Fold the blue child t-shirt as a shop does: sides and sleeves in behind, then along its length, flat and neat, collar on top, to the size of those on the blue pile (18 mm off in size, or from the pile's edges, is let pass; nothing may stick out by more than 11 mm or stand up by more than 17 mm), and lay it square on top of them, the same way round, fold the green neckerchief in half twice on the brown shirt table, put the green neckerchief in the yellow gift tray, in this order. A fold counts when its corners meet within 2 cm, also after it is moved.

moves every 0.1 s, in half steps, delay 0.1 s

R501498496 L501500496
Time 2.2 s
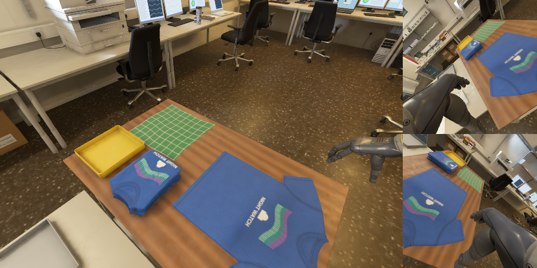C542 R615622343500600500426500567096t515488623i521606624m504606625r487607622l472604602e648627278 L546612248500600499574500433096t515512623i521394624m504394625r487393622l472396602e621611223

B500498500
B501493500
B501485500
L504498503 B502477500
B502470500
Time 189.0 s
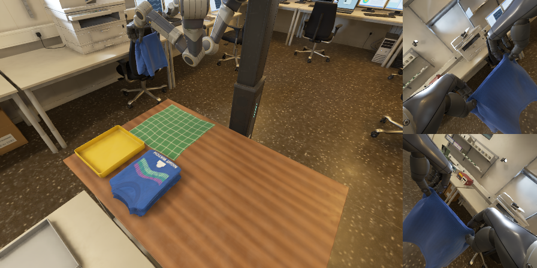C542 R431595590476597506406476522001t514543621i522559625m504560624r488556622l472557609e513598541 L410595556485597519561524424001t519459623i520441626m504443625r488448622l472446609e491595504

B500499475
B500499479
B500499484
B500500489
B500500493
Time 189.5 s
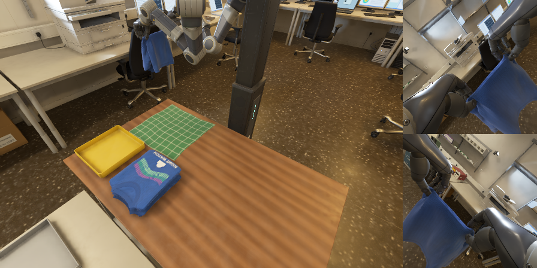C542 R439595598477597507408476529001t514543621i522559625m504560624r488556622l472557609e516598543 L415595566486597520555524420001t519459623i520441626m504443625r488448622l472446609e492595507

hold
hold
hold
hold
hold
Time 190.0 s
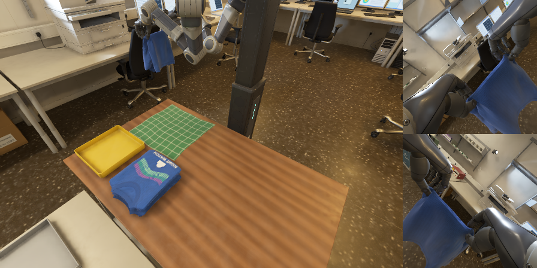C542 R440595600477597508408476531001t514543621i522559625m504560624r488556622l472557609e516598543 L416595568487597520554524419001t519459623i520441626m504443625r488448622l472446609e492595508

B500500501
B500500505
B500501512
B500502519
B500502526
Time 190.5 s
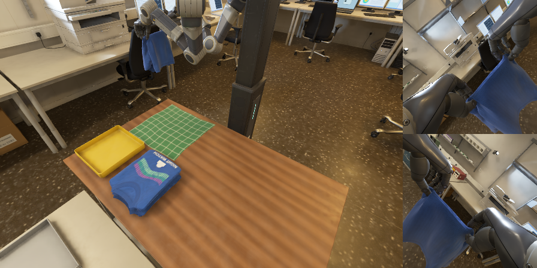C542 R438595597477597507407476528001t514543621i522559625m504560624r488556622l472557609e515598542 L414595565486597520556524420001t519459623i520441626m504443625r488448622l472446609e491595506

B500502533
B500503539
B499504545
B499504551
B499504556
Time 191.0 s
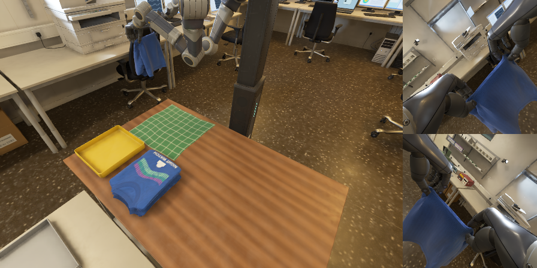C542 R423596580476597504404476515001t514543621i522559625m504560624r488556622l472557609e507598536 L405595545484597517567524429001t519459623i520441626m504443625r488448622l472446609e489595497

B500504561
B500505565
B499505570
B499505573
B499506576
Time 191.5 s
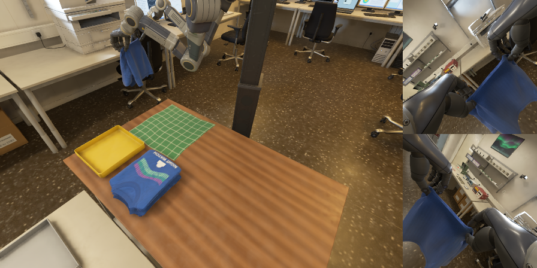C542 R404596547476597498403476491001t514543621i522559625m504560624r488556622l472557609e496598525 L395596509480597513582524448001t518459623i520441626m504443625r488448622l472446609e489595482

B499506579
B499506582
B499506583
B499506583
B499506584
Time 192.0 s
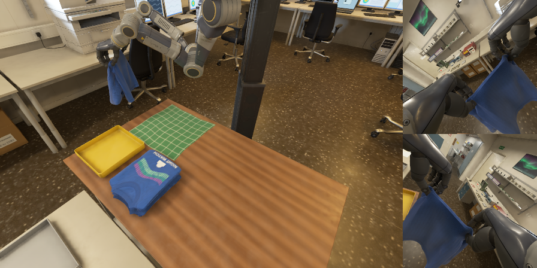C542 R394595501478597491411476462001t514543622i522559625m505560624r488556622l472557609e488598508 L397595462477597506594524475002t518459623i520441626m504443625r488448622l472446609e494595465

B499506584
B499506583
B499506581
B500506579
B500506577
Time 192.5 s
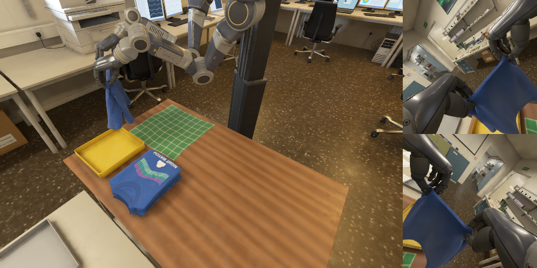C542 R398595453482597484427476436001t515543622i522559625m504560624r488556622l472557609e485598489 L413595416476597499597524506002t517459623i520441626m504443625r488448622l472446609e504595450

B499505575
B499505571
B499505567
B499505562
B499504557
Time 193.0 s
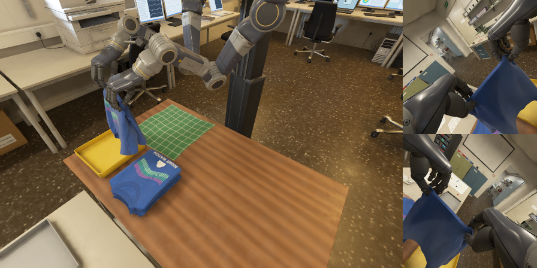C542 R413595414487597480447476419001t515543622i522559625m504560624r488556622l472557609e487598473 L437595383477597492592524532002t517459623i520441626m504443625r488448622l472446609e516595440

B500504552
B500503547
B500503541
B500502534
B500502528
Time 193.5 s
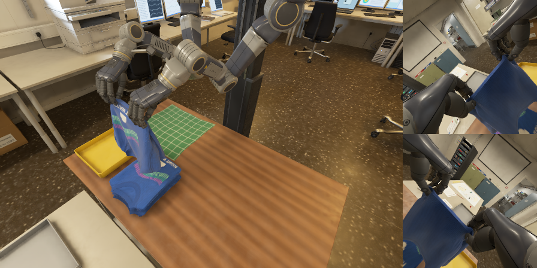C542 R429595391491597478463476410001t515543622i522559625m504560624r488556622l472557609e491598463 L458595365479597488585524548002t517459623i520441626m504443625r488448622l472446609e525595436

B500502521
B500501514
B500501507
hold
hold
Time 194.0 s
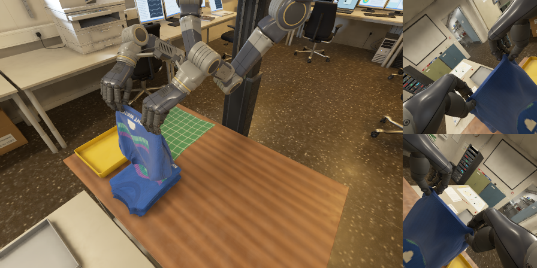C542 R435595385492597477468476408001t515543622i522559625m504560624r488556622l472557609e492598460 L466595360480597487582524553002t516459623i520441626m504443625r488448622l472446609e527595435

hold
hold
hold
hold
hold
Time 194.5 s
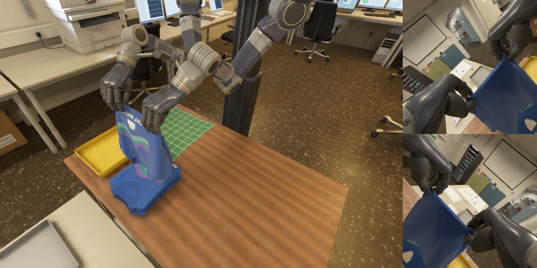C542 R434595385492597477468476408001t515543622i522559625m504560624r488556622l472557609e492598460 L466595360480597487582524552002t516459623i520441626m504443625r488448622l472446609e527595435

hold
hold
hold
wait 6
R497500495 L497500495
R490502488 L490502488500500502500
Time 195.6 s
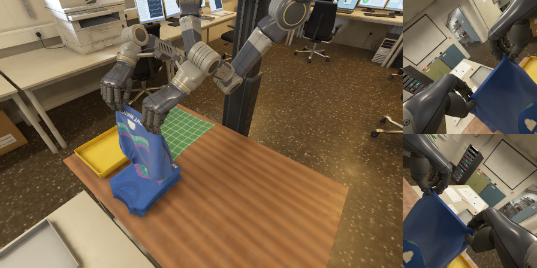C542 R434596384492597477468476408001t515543622i522559625m504560624r488556622l472557609e492598460 L465596360480597487582524552002t516459623i520441626m504443625r488448622l472447609e527595435

R479504476498500502500 L479504476
R473504465496500501500 L473504465497500504500
R466506458496500501500 L466506456
R461508453496500501500 L461508451497498504500
R457510451496500501500 L459510451495498505500
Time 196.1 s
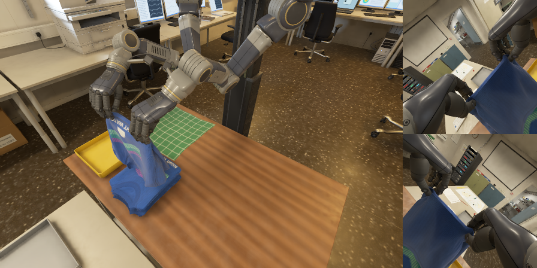C542 R426598374491596475468473409001t515543622i522559625m504560624r488556622l472557609e488594453 L457598349478596486581526552002t516459623i520441626m504443625r488448622l472447609e521591429

R457510449493500503500 L459510451
R461508451493500503500 L461508451497500506500e474472470
R464510456495500503500 L465508454497500506500e476474470
R466510458495500503500 L466510458497500506500e482478471
R466510460493500503500 L468512460495500505500
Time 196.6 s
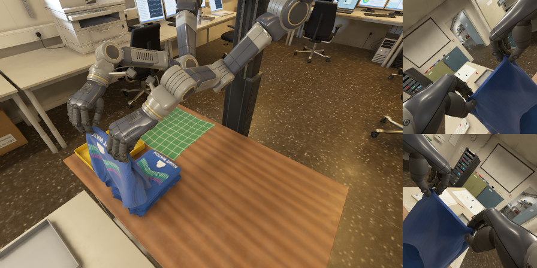C542 R415601360490595471469469410001t515543622i522559625m504560624r488556622l472557609e481587446 L446601336474595484580531552002t516459623i520441626m504443625r488448622l472447609e516585421

R466510460 L468510459495498505500
R466512458494500501500e470468475 L466512458497498506500
R466512458493500503500 L466514458497500506500
R468514460493500503500 L468514459
R469516465 L471514463497498504500
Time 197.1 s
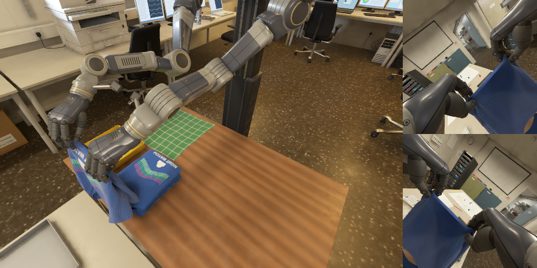C542 R406604349489594467470465411001t515543621i522559625m504560624r488556622l472557609e475581441 L437605325470594481579535551002t516459623i520441626m504443625r488448622l472447609e513580413

R472516469496500501500 L477514468495498505500
R479514476493500503500 L481516477495500505500
R486516484 L486516484497500504500
R492518489496500501500 L492518489497500504500
R493520493 L495520491
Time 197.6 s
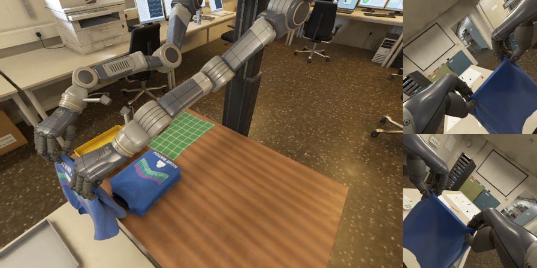C542 R399610341487592463471461413001t515543621i522559625m504560624r488556622l472557609e466575439 L431610317467592478577539550002t516459623i520441626m504443625r488448622l472447609e513574403

R497524495498500502500 L497524495500500502500
R496526497498500502500 L497526493499500504500
R496526497 L499526496497500504500
R498524498498500502500 L500524498
R500522500496500501500 L500524500
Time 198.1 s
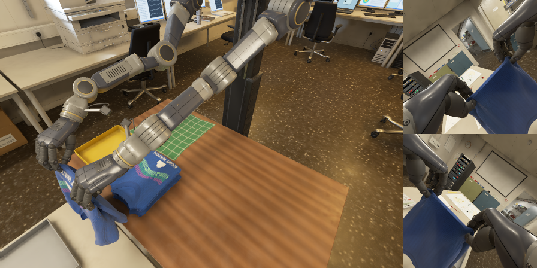C542 R398618339487591461471459413001t515543621i522559625m504560624r488556621l472557609e462573439 L429618315465591478576541550002t516459623i520441626m504443625r488448622l472447609e515573399

R502520502 L502520502498500502500
R505516507 L507514505497500504500
R508510511498500502500 L511512510
R515508519496500501500 L516508517498500502500
R521510524 L519508523497500504500
